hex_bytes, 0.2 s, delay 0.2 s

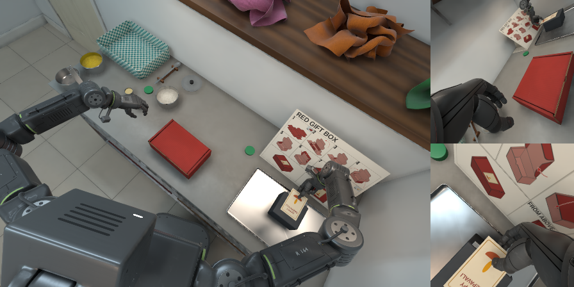R 445 883 163, -46 64 -61, 39 76 51, 17, tips 13 25 105, 20 54 106, 5 54 105, -9 34 55, -18 33 50. L -248 756 455, 8 100 4, -92 9 -38, 26, tips 12 -20 105, 17 -59 106, 4 -59 105, -10 -59 102, -23 -61 92. Base. Camera 967, 8 91 41, 100 -8 0

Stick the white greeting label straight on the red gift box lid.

800800800800800800FB28018228018017D38028007CE801800800800800800800800800800800800800AB1800800800800800800800800800800800800800800800800800800
